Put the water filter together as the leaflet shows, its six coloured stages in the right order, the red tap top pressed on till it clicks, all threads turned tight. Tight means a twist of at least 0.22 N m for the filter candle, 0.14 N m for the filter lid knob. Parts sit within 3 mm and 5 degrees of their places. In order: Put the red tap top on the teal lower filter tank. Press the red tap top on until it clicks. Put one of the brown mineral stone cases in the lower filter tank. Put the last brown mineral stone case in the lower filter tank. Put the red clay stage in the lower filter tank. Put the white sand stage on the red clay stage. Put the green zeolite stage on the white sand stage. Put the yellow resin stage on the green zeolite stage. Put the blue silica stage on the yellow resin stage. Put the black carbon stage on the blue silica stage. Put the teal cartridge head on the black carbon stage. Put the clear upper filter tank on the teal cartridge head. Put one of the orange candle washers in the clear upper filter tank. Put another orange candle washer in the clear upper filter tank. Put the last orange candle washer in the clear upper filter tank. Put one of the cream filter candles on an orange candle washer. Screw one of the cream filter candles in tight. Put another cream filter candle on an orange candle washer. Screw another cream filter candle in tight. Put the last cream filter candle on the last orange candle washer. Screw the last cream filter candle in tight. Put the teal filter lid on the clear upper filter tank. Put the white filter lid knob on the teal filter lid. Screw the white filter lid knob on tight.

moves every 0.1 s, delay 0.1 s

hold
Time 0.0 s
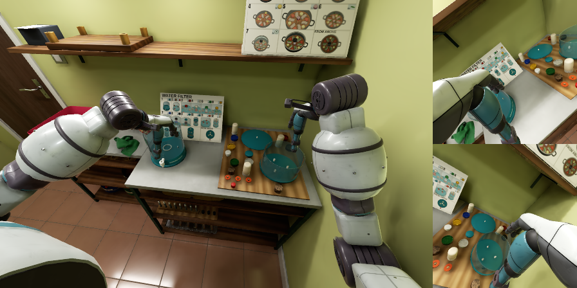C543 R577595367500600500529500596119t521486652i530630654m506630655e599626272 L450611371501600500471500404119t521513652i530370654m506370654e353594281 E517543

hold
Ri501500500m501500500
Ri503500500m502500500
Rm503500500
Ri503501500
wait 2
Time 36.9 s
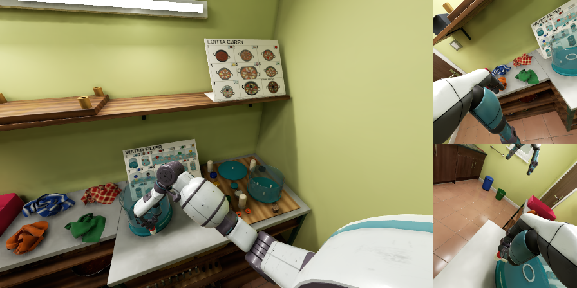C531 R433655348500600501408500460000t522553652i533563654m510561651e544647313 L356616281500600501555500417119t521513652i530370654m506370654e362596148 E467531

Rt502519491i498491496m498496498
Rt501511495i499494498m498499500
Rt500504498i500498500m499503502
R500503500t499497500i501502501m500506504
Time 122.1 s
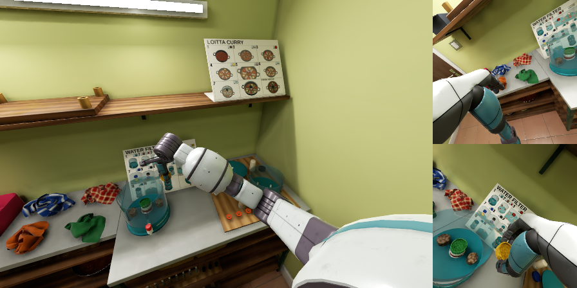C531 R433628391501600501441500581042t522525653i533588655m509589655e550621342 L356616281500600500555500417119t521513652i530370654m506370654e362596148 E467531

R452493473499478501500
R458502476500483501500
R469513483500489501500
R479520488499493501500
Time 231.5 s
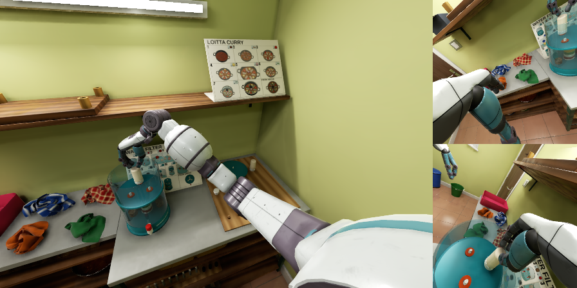C531 R408609390489599501401489502007t522547651i533574653m509574652e526612346 L356616281500600501555500417119t521513652i530370654m506370654e362596148 E467531

Rt499491503i501504502m500504502
R500499500
hold
hold
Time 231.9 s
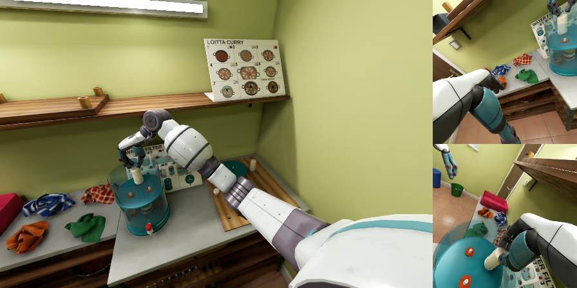C531 R408609390489599501401489502018t521539653i534578655m509577654e526612346 L356616281500600501555500417119t521513652i530370654m506370654e362596148 E467531

hold
R500509500
R500517500500501500500
R500514500
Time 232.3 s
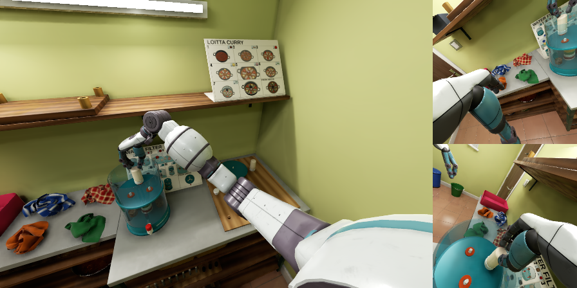C531 R407612390488599501401488503020t521538654i534578655m509579654e527614345 L356616281501600501555500417119t521513652i530370654m506370654e362596148 E467531

R501508499500504499500
R502508498499521499500
R502508497499539499500t501500500
R502508496499550499500e494524480
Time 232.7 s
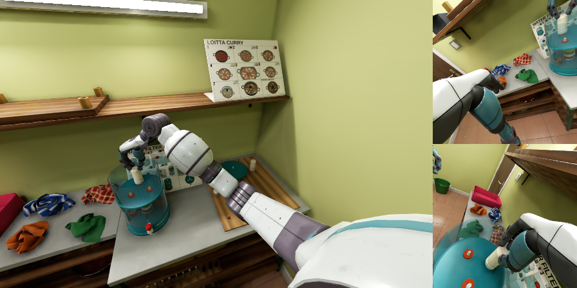C530 R408612390489599504406488532021t521538653i534578655m509581654e528618342 L356617281501600500555500417119t521513652i530370654m506370654e362597148 E467531

R500508496499554498500m500496501e478521478
R497508497499556498500i500499499m500495500
R495507499500557498500m500494499
R495500500501543498500m500493498e462493490
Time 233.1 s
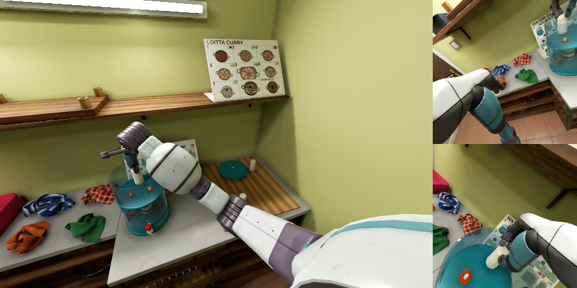C530 R407612389494599509460489591022t521537653i534578654m509581656e514624333 L356616281500600500555500417119t521513652i530370654m506370654e362596148 E467531

R496492500501520499500t501502499i500499500e485484507
R500490502501490499500m500493497e514486518
R504493502500462499500t502503499m500496498e537493520
R506497502500448500500t500501500m500502500e545495519
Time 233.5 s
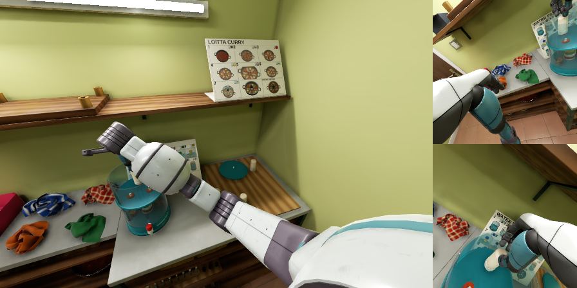C531 R407610388496599510452489587017t522539653i534577654m509574653e518619338 L356616281501600501555500417119t521513652i530370654m506370654e363596148 E467531

R504498502499446501500t500499501
R502499503499448502500m500503501
R500500503499450502500
R500502503499454501500
